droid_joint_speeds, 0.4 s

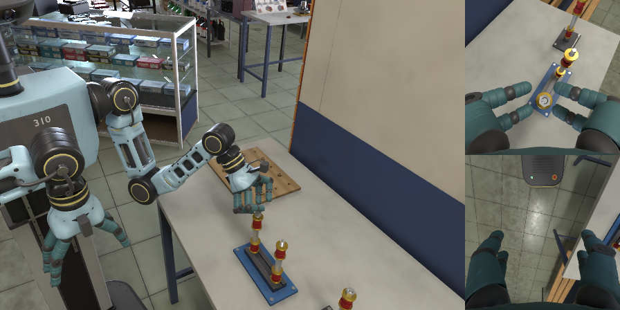R joints 100 19 -83 99 101 -98 -9, 412 -9 292, 0 0 -100, 0 100 0, 112, tips 19 -66 131, 19 66 131, -19 66 131, -19 -66 131. L joints 12 0 27 128 1 -101 81, 478 408 193, 60 20 -78, 31 -95 0, 26, tips 19 21 109, 19 -21 109, -19 -21 109, -19 21 109. Torso joints 788. Base. Camera 883 -94 802, -60 57 -57, 67 74 3

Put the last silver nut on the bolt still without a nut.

[0.00, 0.00, 0.00, 0.00, 0.00, 0.00, 0.00, 0.00, 0.000, 0.000, 0.000, 0.000, 0.000, 0.000, 0.000, 0.000, 0.000, 0.000, 0.000, 0.000, -0.11, 0.08, 0.60, 0.15, 0.18, -0.07, -0.12, 0.77, 0.000, 0.000, 0.000, 0.000, 0.000, 0.000, 0.000, 0.000, 0.000, 0.000, 0.000, 0.000, 0.000, 0.000, 0.000, 0.000]
